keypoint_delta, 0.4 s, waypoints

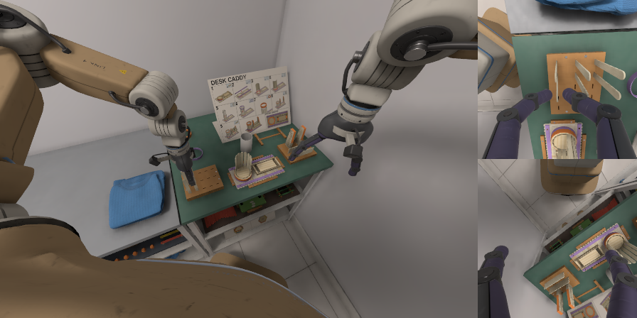R 211 320 251, 0 100 0, -95 0 32, 126, tips 0 -74 146, 0 74 147. L -167 471 307, 0 100 0, -38 0 92, 13, tips 0 15 146, 0 -14 146. Base. Head 19 50. Camera 587, 0 77 64, 100 0 0

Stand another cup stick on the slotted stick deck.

R499500499501499501501499501i500500500 L500502499501499497497499505t500501499i500499500 B500500500 E500500
